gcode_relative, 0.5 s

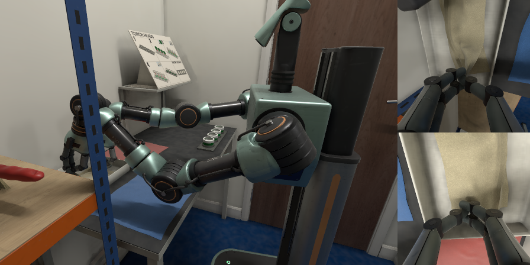R 668 -8 785, 2 1 -100, 99 -16 1, 0, tips 0 1 143, 12 0 145, -12 -3 143. L 675 160 857, 38 2 -92, -91 18 -37, 0, tips 0 -2 143, 12 -4 147, -12 4 144. Base. Camera 181 681 1216, 16 -93 -34, -98 -18 3

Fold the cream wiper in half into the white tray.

T1 G91 G1 X0.7 Y-0.2 Z4.8
T1 M100 (thumb) 0.0 -1.3 0.6
T1 M100 (index) 0.0 0.4 0.4
T1 M100 (middle) 0.0 1.0 0.4
T2 G91 G1 X0.5 Y-0.3 Z5.1 A-0.3 B-0.1 C0.1 S0.0
